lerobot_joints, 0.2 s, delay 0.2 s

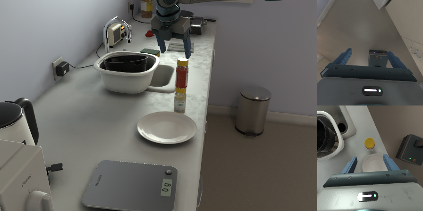R joints 0 81 79 67 -107 142, 370 -771 251, -36 -16 -92, -42 91 0, 80. L joints 47 0 67 0 -114 0, 725 238 183, 0 0 -100, 0 -100 0, 110. Torso joints 927. Camera 951 -21 572, -50 -72 -48, -83 56 2
{"right_j1.pos": 0.1, "right_j2.pos": 80.7, "right_j3.pos": 78.8, "right_j4.pos": 66.8, "right_j5.pos": -106.7, "right_j6.pos": 142.2, "right_grip.pos": 73, "left_j1.pos": 47.3, "left_j2.pos": 0.1, "left_j3.pos": 67.1, "left_j4.pos": 0.0, "left_j5.pos": -114.3, "left_j6.pos": -0.1, "left_grip.pos": 100, "t1.pos": 926.5}

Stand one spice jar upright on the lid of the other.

{"right_j1.pos": -0.7, "right_j2.pos": 81.3, "right_j3.pos": 79.0, "right_j4.pos": 67.5, "right_j5.pos": -105.9, "right_j6.pos": 142.7, "right_grip.pos": 73, "left_j1.pos": 47.3, "left_j2.pos": 0.1, "left_j3.pos": 67.0, "left_j4.pos": 0.0, "left_j5.pos": -114.3, "left_j6.pos": -0.1, "left_grip.pos": 100, "t1.pos": 926.5}
